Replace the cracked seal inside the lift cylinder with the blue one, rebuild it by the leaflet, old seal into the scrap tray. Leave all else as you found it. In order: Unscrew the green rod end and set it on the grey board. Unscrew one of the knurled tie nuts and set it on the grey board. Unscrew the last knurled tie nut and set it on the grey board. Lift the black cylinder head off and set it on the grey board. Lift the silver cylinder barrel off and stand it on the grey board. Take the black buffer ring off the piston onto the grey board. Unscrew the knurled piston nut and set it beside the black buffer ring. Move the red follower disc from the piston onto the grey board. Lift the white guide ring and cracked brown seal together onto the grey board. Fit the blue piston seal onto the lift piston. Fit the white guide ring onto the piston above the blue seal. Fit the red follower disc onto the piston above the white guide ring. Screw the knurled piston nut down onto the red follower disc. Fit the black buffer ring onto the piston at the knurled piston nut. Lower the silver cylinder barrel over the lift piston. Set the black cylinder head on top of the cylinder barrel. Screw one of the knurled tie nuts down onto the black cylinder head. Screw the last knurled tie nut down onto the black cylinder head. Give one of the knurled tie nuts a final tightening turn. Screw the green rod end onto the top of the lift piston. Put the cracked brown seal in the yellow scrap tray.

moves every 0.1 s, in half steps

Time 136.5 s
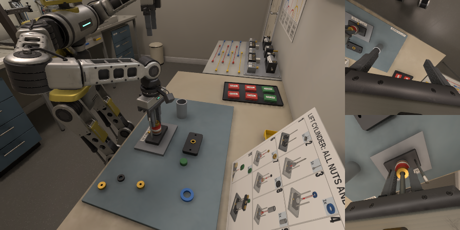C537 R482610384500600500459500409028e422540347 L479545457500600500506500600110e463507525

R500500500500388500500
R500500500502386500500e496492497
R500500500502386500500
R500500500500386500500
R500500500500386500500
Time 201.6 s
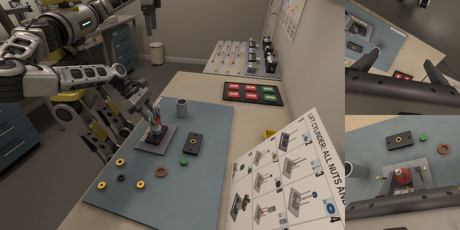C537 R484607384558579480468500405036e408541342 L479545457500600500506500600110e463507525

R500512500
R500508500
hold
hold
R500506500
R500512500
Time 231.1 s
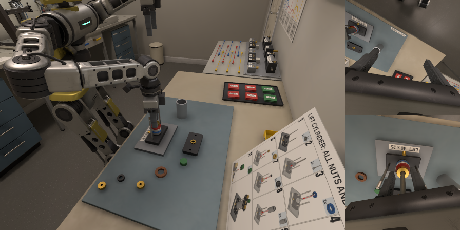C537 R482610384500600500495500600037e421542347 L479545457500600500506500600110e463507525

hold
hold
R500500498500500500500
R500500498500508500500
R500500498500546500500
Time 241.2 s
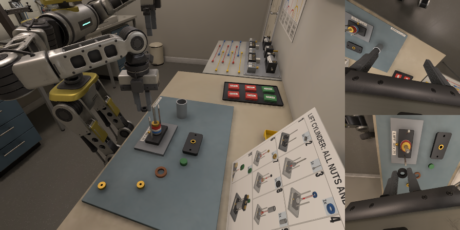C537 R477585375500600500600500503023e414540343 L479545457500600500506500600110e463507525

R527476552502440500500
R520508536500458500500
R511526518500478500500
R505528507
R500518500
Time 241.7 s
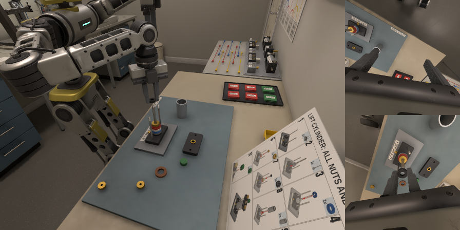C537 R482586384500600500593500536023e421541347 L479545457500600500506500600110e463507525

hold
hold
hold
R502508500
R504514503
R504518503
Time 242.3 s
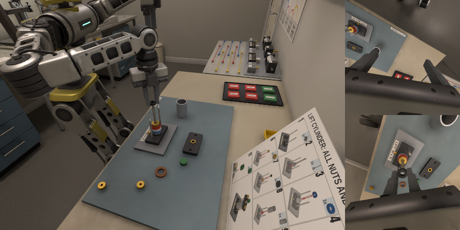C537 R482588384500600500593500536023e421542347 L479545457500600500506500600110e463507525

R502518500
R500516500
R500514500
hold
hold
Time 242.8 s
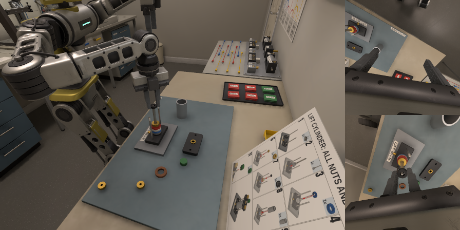C537 R482591384500600500593500536023e421543347 L479545457500600500506500600110e463507525

hold
R500500500
R498498500
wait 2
R500502500
R500506498
hold
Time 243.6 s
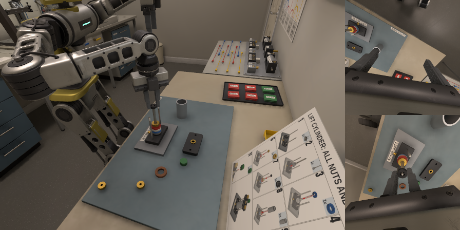C537 R482591384500600500593500536023e421543347 L479545457500600500506500600110e463507525

R500502500
hold
hold
R500512500
R500526500
R500542500
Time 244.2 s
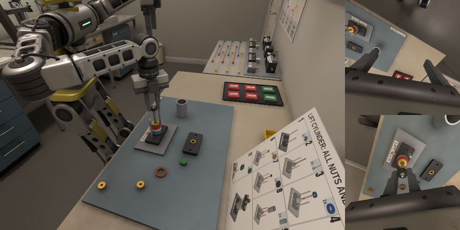C537 R482594384500600500593500536023e421544347 L479545457500600500506500600110e463507525

R500550500
R500550500
R500546500
R500534500
R500520500
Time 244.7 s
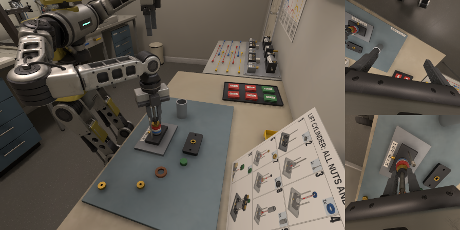C537 R482606384500600500593500536023e420547347 L479545457500600500506500600110e463507525

R500514500
R500512500
hold
hold
hold
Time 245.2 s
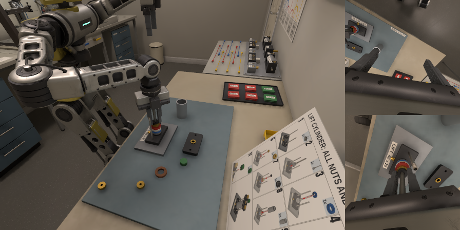C537 R482609384500600500593500536023e420548347 L479545457500600500506500600110e463507525

R500500500500500500513
hold
hold
hold
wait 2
R500486500
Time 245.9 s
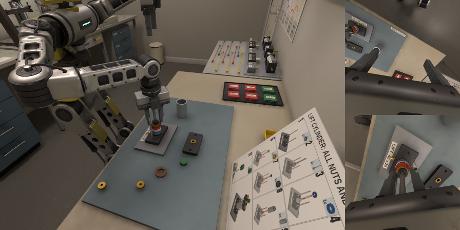C537 R482609384500600500593500536036e420548347 L479545457500600500506500600110e463507525

R500470500
R502452500
R500440500
R500432500
R500432500
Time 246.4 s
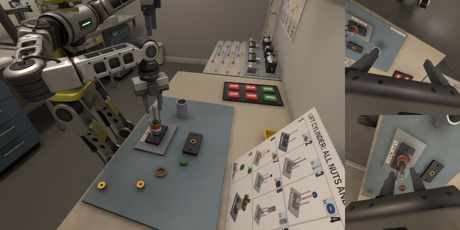C537 R482594384500600500593500536036e421545347 L479545457500600500506500600110e463507525

R503434505
R508440512500502500509e519476508
R524468535500510500500
R542498559500518500509
R554522571500522502500
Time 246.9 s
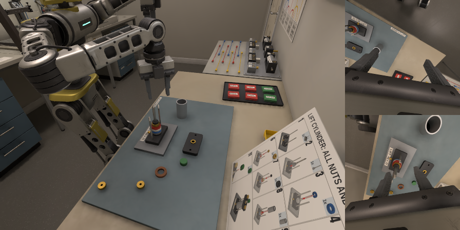C537 R489585393500600500596500527053e428541351 L479545457500600500506500600110e463507525

R555530573500522500509
R553534575500520500500
R553534575500520498510
R555536575500522498500
R552538571500522500500
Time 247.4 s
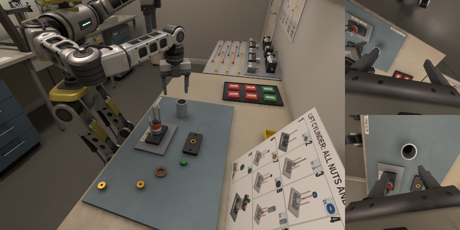C537 R504594413499600500600501507073e446546367 L479545457500600500506500600110e463507525

R539546554500516500500
R524554535500508498500
R512548514
R504532503500500498503
R500516500
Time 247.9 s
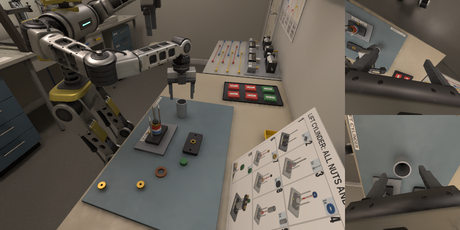C537 R508605419500600500600500502076e451550376 L479545457500600500506500600110e463507525

hold
R500500500
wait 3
R500510498
R500522498
R498538498
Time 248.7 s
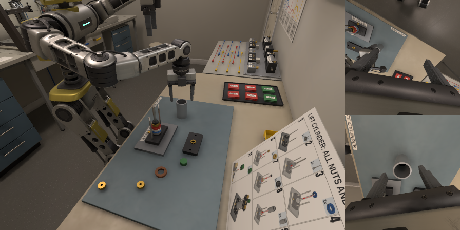C537 R508607419500600500600500502076e451552375 L479545457500600500506500600110e463507525

R500544500
R500536502
R500524502
R500512500
hold
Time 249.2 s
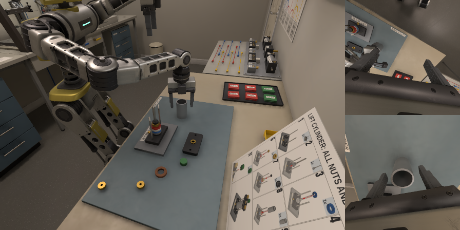C537 R508616419500600500600500502076e450555376 L479545457500600500506500600110e463507525

hold
hold
R500500500500500500460
R500500500500500500460
R500500500500500500460
R500500500500500500460
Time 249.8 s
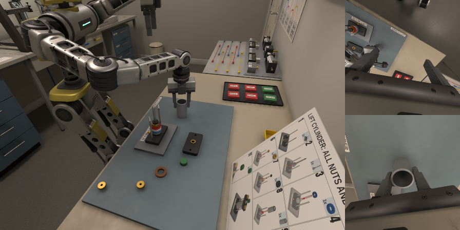C537 R508616419500600500600500502047e450555376 L479545457500600500506500600110e463507525

R500500500500500500490
R500500500500500500490
R500492500500500500490
R500480500
R500468500
R498460498
R495452493500502500500
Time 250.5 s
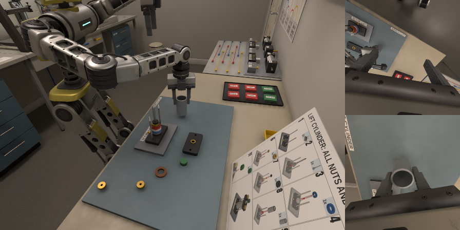C537 R508610419500600500600500502047e450553375 L479545457500600500506500600110e463507525

R490442486500506500500
R484430477500510502500
R477420469500512502500
R474412463500514500500
R473410460500516500500
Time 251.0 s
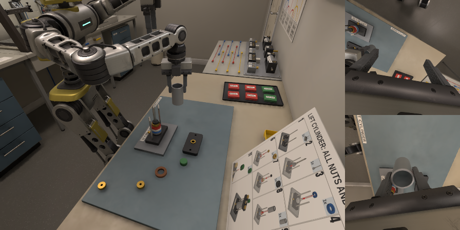C537 R503591412500600500600500493047e447545368 L479545457500600500506500600110e463507525

R471412460500516502500
R469414460500516502500e474456467
R464422451500516500500e465450461 Le500498498
R456432441500516500500e454454455
R450452432500516502500e442464450
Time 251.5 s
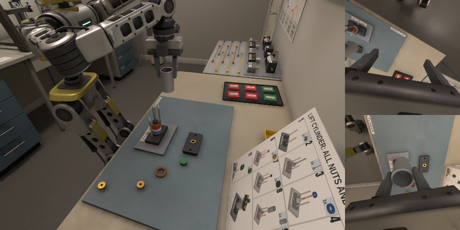C537 R494569399500600500597500478047e438533358 L479545457500600500506500600110e463507525

R445470425500516500500e434482449
R450498430500514500500e432498453
R461528446500510502500e447514466
R477542469500506502500e465516479
R490538488
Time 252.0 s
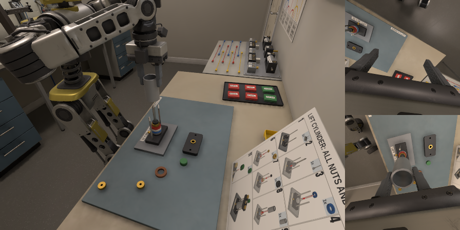C537 R482571384500600500594500467047e423533347 L479545457500600500506500600110e463506526

R496524497
hold
hold
hold
R502508500
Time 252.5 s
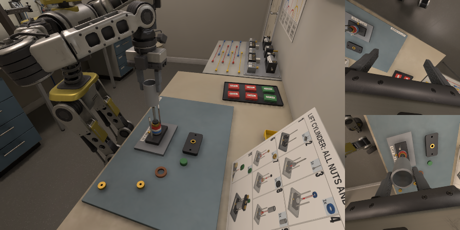C537 R482574384500600500594500467047e422534347 L479545457500600500506500600110e463507526

R504520501
R502538500
R500552500
R500560502
R500560502
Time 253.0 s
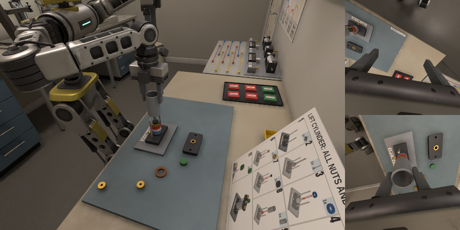C537 R482586384500600500594500467047e422537347 L479545457500600500506500600110e463507525

R500558500
R500552500
R500538500
R500522500
R500514500
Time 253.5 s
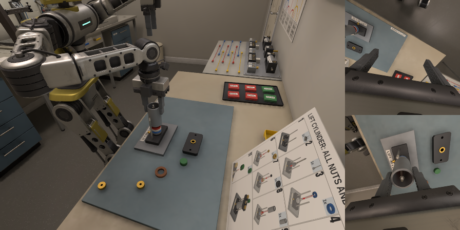C537 R482597384500600500594500467047e421541347 L479545457500600500506500600110e463507525

R500512500
R500508500
hold
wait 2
R498502500
R496506499
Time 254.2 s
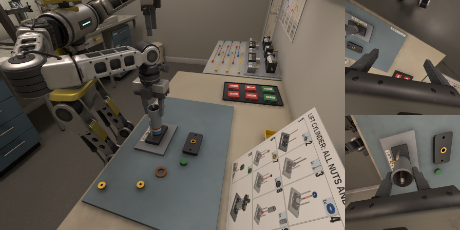C537 R482599384500600500594500467047e421542346 L479545457500600500506500600110e463507525

R498510500
R500512500500498500500
R500510500500486500500
R500506500500474500500
R500502500500468500500
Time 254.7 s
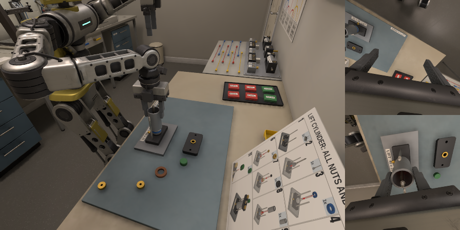C537 R482601384500600500597500476047e421542346 L479545457500600500506500600110e463507525

R500502500500468500500
R500504500500468500500
R500504500500468500500
R500502500500480500500
hold
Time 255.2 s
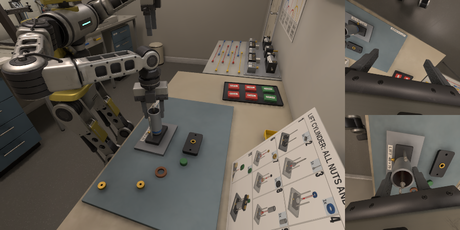C537 R482602384500600500600500503047e421543346 L479545457500600500506500600110e463507525

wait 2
R500502500
R500504500500502500500
R500504500500514500500
R500504500500526500500
R500504500500532500500
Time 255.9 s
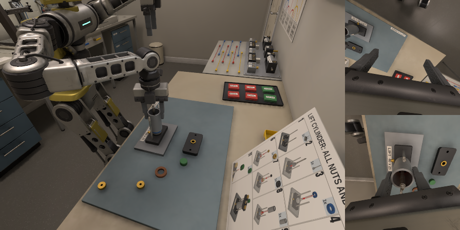C537 R482603384500600500600500496047e421543347 L479545457500600500506500600110e463507525

R500504500500532500500
R500502500500532500500e502494500
R500502500500530500500
R500502500500520500500
hold
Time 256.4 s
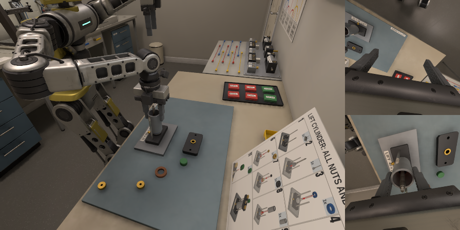C537 R482604384500600500595500468047e421543347 L479545457500600500506500600110e463507525

hold
hold
R500504500
R500508500
R500512500
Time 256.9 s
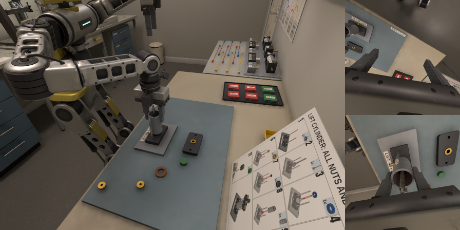C537 R482605384500600500594500467047e421543347 L479545457500600500506500600110e463507525

R500512500500498500500
R498508500500486500500
R498504500500474500500
R500502500500468500500
R500504500500468500500
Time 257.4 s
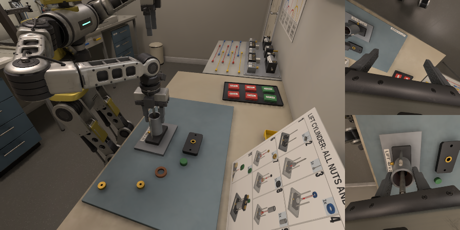C537 R482608384500600500599500486047e421544347 L479545457500600500506500600110e463507525

R500506502500468500500
R500508502500470500500
R500504500500480500500
hold
hold
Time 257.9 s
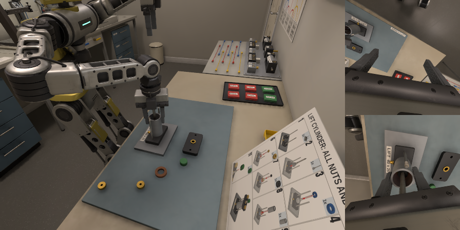C537 R482609384500600500600500504047e421544347 L479545457500600500506500600110e463507525

R500500500500500500521
hold
hold
hold
hold
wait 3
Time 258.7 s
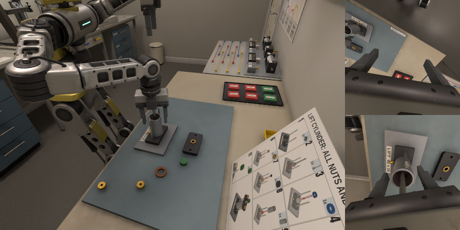C537 R482609384500600500600500504068e421544347 L479545457500600500506500600110e463507525

R500486500
R500468500
R500446500
R500432500
R500426500
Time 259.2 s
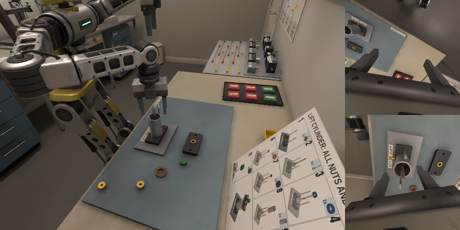C537 R482598384500600500600500504068e421541346 L479545457500600500506500600110e463507525

R502428498
R511430496500502502500
R526438493500506500500
R556464484500512500500
R582496473500518500503e553490530
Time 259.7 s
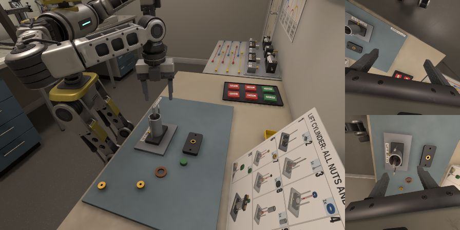C537 R491582381500600500600500497071e425537348 L479545457500600500506500600110e463507525

R589530470500522500500
R582554473500524500500
R569576478500522500500
R561588481498522500503
R554594482498520498500
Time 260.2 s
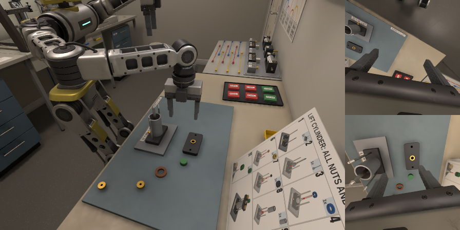C537 R510599375499600501597501476074e439541359 L479545457500600500506500600110e463507525

R552594483498520498500
R539590487498514498500
R524582492498508498500
R511562496500504498500
R502542498
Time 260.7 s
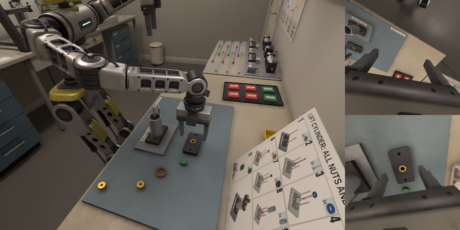C537 R517619372500600501595501467074e446550369 L479545457500600500506500600110e463507525

R500520498
R500508498498500500500
R500500500
hold
hold
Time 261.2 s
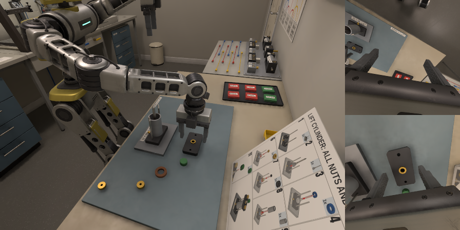C537 R517620372500600500595500467074e446551369 L479545457500600500506500600110e463507525

R500508498
R500516498
R500526500
R500530502
R500526502
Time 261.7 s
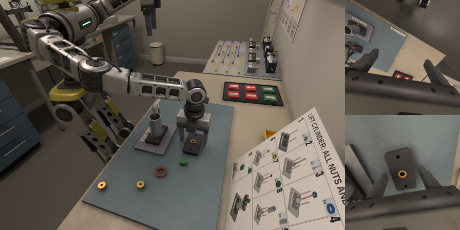C537 R517626372500600500595500467074e447554371 L479545457500600500506500600110e463507525

R500518500
hold
hold
R500500500
hold
R500500500500500500460
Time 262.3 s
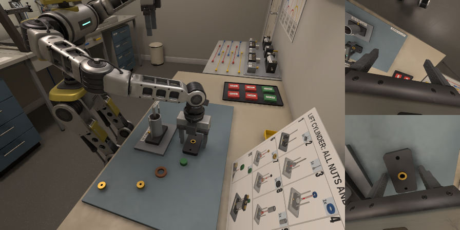C537 R517628372500600500595500467074e447555372 L479545457500600500506500600110e463507525

R500500500500500500460
R500500500500500500460
R500500500500500500490
R500498500500500500490
R500488500500500500490
R500476500
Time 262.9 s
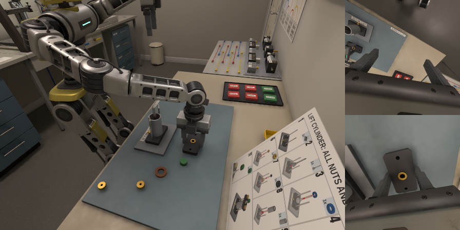C537 R517626372500600500595500467056e447554372 L479545457500600500506500600110e463507525

R498464500
R496456499
R491448502
R485440505
R476428508
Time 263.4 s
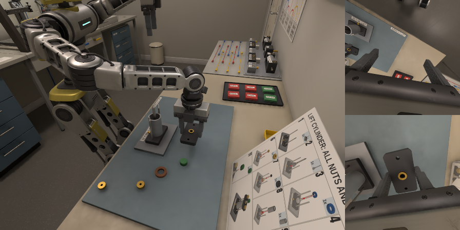C537 R514613373500600500595500467056e444549366 L479545457500600500506500600110e463507525

R468416510
R463410511
R463410513
R463410513
R459412513
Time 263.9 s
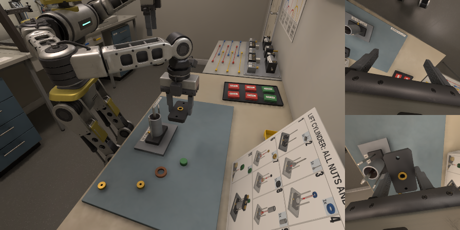C537 R505590376500600500595500468056e436540356 L479545457500600500506500600110e463507525

R448420517
R435432522
R422456526500502500500
R418480527
R433514522
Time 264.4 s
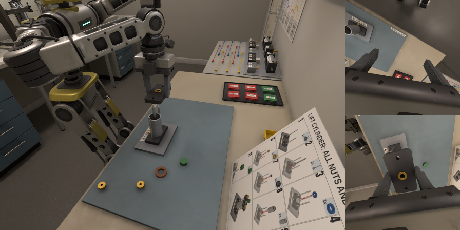C537 R486578382501600499594499467056e425536348 L479545457500600500506500600110e463507525

R454538516502500502500
R478542508
R493530503
R500514500
R500504500
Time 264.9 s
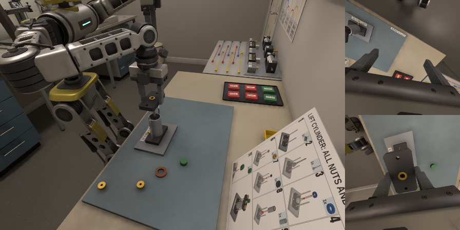C537 R482586384500600500594500467056e421538346 L479545457500600500506500600110e463507525

hold
hold
R500508502500498500500
R502516502
R502518502500498500500
R500514500e500498500
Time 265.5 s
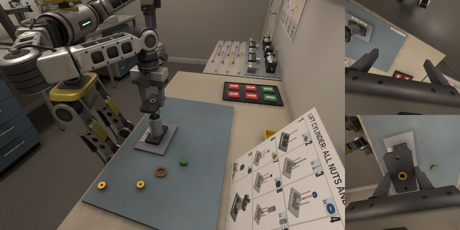C537 R482589384500600500595500468056e421539346 L479545457500600500506500600110e463507525

R498512500e500496500
R500510500
R500506500
R500502500
hold
hold
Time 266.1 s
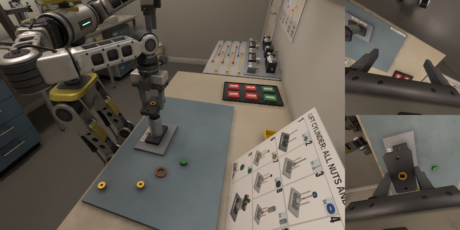C537 R482591384500600500595500468056e421539346 L479545457500600500506500600110e463507525

R500506500
R500512500
R500516500
R500514500
R500512500
